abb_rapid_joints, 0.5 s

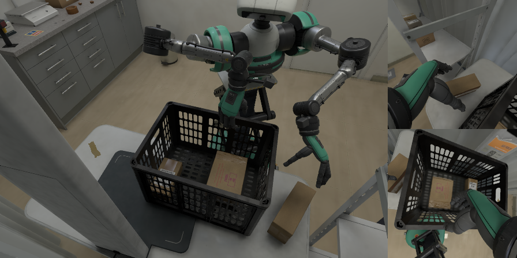R joints -23 119 46 120 107 -90 108, 398 -240 358, -20 39 -90, 47 -77 -44, 52, tips 15 13 124, 21 80 125, 4 80 125, -12 81 122, -27 83 109. L joints 105 8 -104 77 -120 63 -53, 625 -96 260, 22 -48 -85, -83 -56 10, 96, tips 15 12 123, 21 -104 125, 4 -106 126, -13 -106 122, -28 -104 102. Torso joints 265. Camera 918 -520 934, -66 14 -73, 26 96 -6
T_ROB_R: MoveAbsJ [-22.7,118.5,45.6,120.4,106.9,-90.1,107.6], vmax, fine, tool0;
T_ROB_R: g_MoveTo 51.9;
T_ROB_R: Set_thumb [14.6,13.3,124.4];
T_ROB_R: Set_index [20.9,80.0,125.5];
T_ROB_R: Set_middle [4.2,80.3,125.3];
T_ROB_R: Set_ring [-12.5,81.2,121.6];
T_ROB_R: Set_little [-27.5,83.0,109.3];
T_ROB_L: MoveAbsJ [104.8,8.2,-104.5,76.7,-120.3,63.5,-53.5], vmax, fine, tool0;
T_ROB_L: g_MoveTo 96.0;
T_ROB_L: Set_thumb [15.1,12.3,123.0];
T_ROB_L: Set_index [20.9,-104.3,124.7];
T_ROB_L: Set_middle [3.9,-105.9,125.7];
T_ROB_L: Set_ring [-12.5,-106.3,122.1];
T_ROB_L: Set_little [-28.1,-104.4,102.2];
Set_torso [265.0];

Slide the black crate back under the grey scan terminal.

T_ROB_R: MoveAbsJ [-26.8,125.1,51.3,126.9,105.5,-84.1,99.5], vmax, fine, tool0;
T_ROB_R: g_MoveTo 52.0;
T_ROB_R: Set_thumb [14.7,13.0,124.4];
T_ROB_R: Set_index [20.9,80.6,125.6];
T_ROB_R: Set_middle [4.1,80.2,125.4];
T_ROB_R: Set_ring [-12.6,81.2,121.6];
T_ROB_R: Set_little [-27.5,82.8,109.4];
T_ROB_L: MoveAbsJ [97.7,8.0,-111.4,73.5,-132.7,56.1,-47.2], vmax, fine, tool0;
T_ROB_L: Set_thumb [15.0,11.9,123.1];
T_ROB_L: Set_index [21.0,-106.2,124.3];
T_ROB_L: Set_middle [4.0,-105.4,125.5];
Set_torso [265.9];
